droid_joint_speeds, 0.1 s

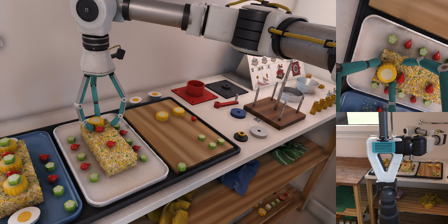R joints 89 30 -81 71 -98 93 55, 649 -112 67, 0 0 -100, -97 26 0, 54, tips 0 -33 199, 28 16 199, -30 17 199. Torso joints 277. Camera 112 162 458, 61 -60 -51, -66 -75 9

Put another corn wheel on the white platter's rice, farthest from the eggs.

[0.13, 0.05, 0.05, 0.04, 0.07, 0.15, -0.01, 0.70, 0.000, 0.000, 0.000, 0.000, 0.000, 0.000, 0.000, 0.000, 0.000, 0.000]
